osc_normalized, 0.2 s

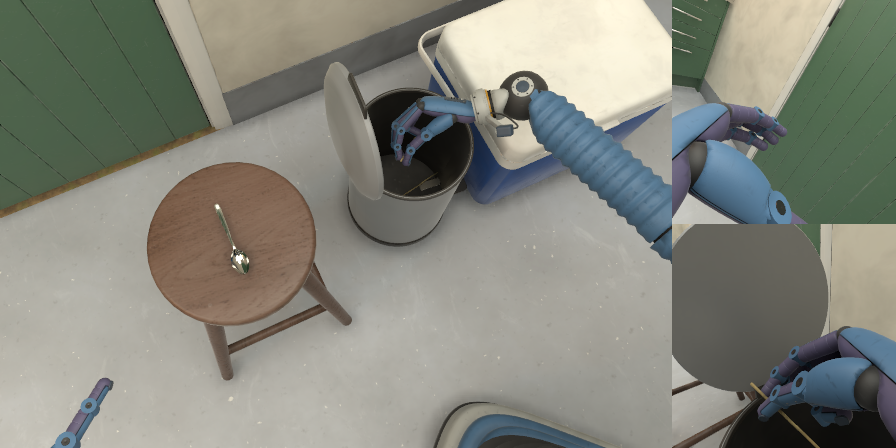R 549 -558 398, 34 73 -60, 94 -23 25, 2, tips 15 33 144, 24 50 142, 6 49 142, -9 32 67. L 825 9 734, 40 -87 -29, -91 -40 -3, 116, tips 15 27 139, 23 -111 142, 6 -111 142, -11 -111 137. Camera 512 -94 1395, 11 -28 -95, -94 -35 0

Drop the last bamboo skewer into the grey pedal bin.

[0.001, 0.004, -0.012, 0.018, 0.003, 0.000, 1.00, 0.000, 0.000, 0.000, 0.000, 0.000, 0.000, 0.000, 0.000, 0.000, 0.000, 0.000, 0.000, 0.000, 0.000, 0.000, 0.000, 0.000, 0.000, -1.00, 0.000, 0.000, 0.000, 0.000, 0.000, 0.000, 0.000, 0.000, 0.000, 0.000, 0.000, 0.000]
